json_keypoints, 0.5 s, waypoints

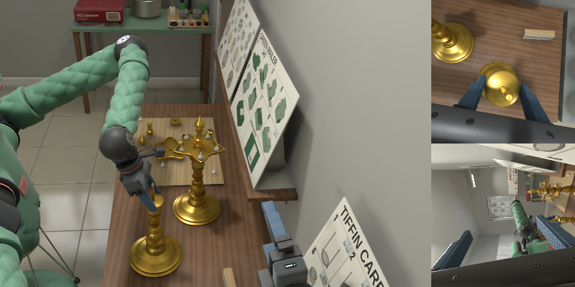R 624 -750 534, 15 99 7, 17 4 -99, 110. L 512 -324 246, 39 -15 -91, -35 -94 0, 57. Camera 338 -1176 1087, 31 74 -59, 94 -34 5
{"right": {"points": [606.2, -868.3, 525.9, 613.4, -752.6, 597.8, 635.1, -747.3, 469.8]}, "left": {"points": [464.8, -305.5, 354.8, 498.6, -359.8, 246.2, 525.9, -287.4, 246.0]}}

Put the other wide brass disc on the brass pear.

{"right": {"points": [606.5, -868.4, 525.8, 613.7, -752.6, 597.7, 635.4, -747.4, 469.6]}, "left": {"points": [465.5, -305.8, 354.3, 496.3, -367.6, 245.7, 529.2, -280.2, 245.4]}}
